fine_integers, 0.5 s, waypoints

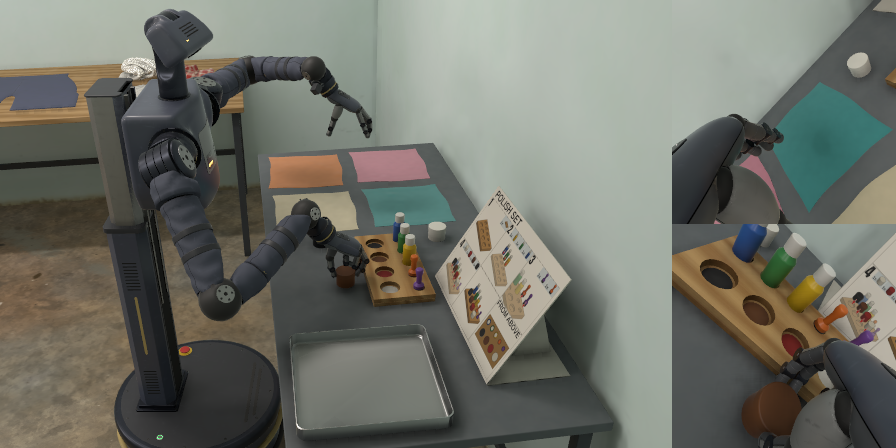R 477 -148 45, 0 0 -100, 97 26 0, 45, tips 15 16 124, 24 76 125, 6 76 125, -10 41 58, -21 40 53. L 489 310 242, 0 0 -100, -100 8 0, 96, tips 15 12 123, 21 -106 124, 4 -106 125, -13 -107 122, -28 -104 102. Base. Camera 473 -1658 1070, -1 86 -50, 100 1 -1
47692,-14839,4506,19087,24951,-78,4471,1518,1637,12414,2359,7626,12518,590,7590,12531,-956,4073,5762,-2130,4015,5265,48879,31000,24206,21262,-23118,-45,9600,1502,1198,12309,2112,-10565,12424,399,-10619,12530,-1256,-10691,12154,-2815,-10436,10223,0,0,0

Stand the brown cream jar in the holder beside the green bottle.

49985,-12291,9009,19278,24896,39,3012,1618,3437,12114,2273,6693,12358,552,6674,12323,-962,4088,5723,-2128,4104,5082,48871,31018,24207,21424,-22972,-23,9600,1501,1195,12310,2112,-10564,12424,399,-10617,12530,-1257,-10691,12154,-2815,-10435,10223,-28,0,-1
